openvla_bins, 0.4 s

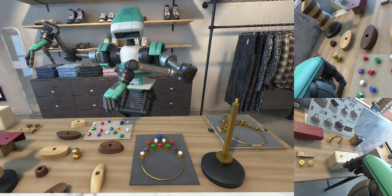R -610 -199 831, 3 92 38, -61 32 -72, 96, tips 15 -12 123, 21 106 124, 4 106 125, -13 107 122, -28 104 102. L -154 59 663, 3 92 39, 75 -28 60, 13, tips 15 -27 125, 15 -66 125, 6 -44 75, -10 -40 66, -21 -39 60. Base. Camera 421, -3 -92 -38

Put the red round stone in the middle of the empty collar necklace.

128 128 128 128 128 128 255 128 128 128 128 128 128 128 128 128 128 128 128 128 128 128 69 152 123 126 107 119 34 128 128 128 128 128 128 128 128 128 128 128 128 128 128 128 128 128 128
